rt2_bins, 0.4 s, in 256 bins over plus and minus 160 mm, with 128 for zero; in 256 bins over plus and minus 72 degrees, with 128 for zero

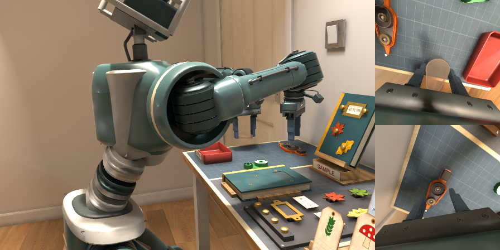R 571 -19 61, 1 0 -100, -90 -43 -1, 57. L 450 104 61, 0 0 -100, -96 27 0, 54. Base. Camera -267 -760 331, 48 86 -20, 87 -49 -5

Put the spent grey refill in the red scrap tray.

0 128 129 102 128 128 129 124 128 128 128 128 128 128 151 128 128 128
